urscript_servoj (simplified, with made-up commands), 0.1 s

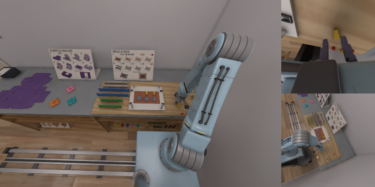R joints 21 38 6 131 -22 13 -31, 422 -105 70, 0 0 -100, 50 -87 0, 30. Torso joints 524. Base. Head 1 54. Camera 13 187 742, 59 1 -80, 2 -100 0
servoj([0.3592, 0.6599, 0.0967, 2.2949, -0.3761, 0.2288, -0.5493])
rq_move(149)
set_torso([0.524])
set_base([0.000, 0.000, 0.0000])
set_head([0.0226, 0.9345])

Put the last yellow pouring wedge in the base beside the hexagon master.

servoj([0.3911, 0.7003, 0.0766, 2.2996, -0.3987, 0.1747, -0.5733])
set_base([0.000, 0.000, -0.0001])
